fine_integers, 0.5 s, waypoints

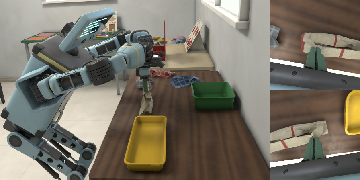R 542 -80 131, 0 1 -100, 5 -100 -1, 2. L 536 95 131, 0 1 -100, -1 -100 -1, 3. Base. Camera 674 -1431 645, -13 93 -35, 99 11 -6
54230,-7999,13132,-31334,-841,27,170,53597,9492,13074,-31352,114,-12,274,0,0,0

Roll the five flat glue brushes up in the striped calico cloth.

57795,-8009,11058,-31334,-831,-19,319,57207,9545,11045,-31358,155,-54,327,24,-1,0
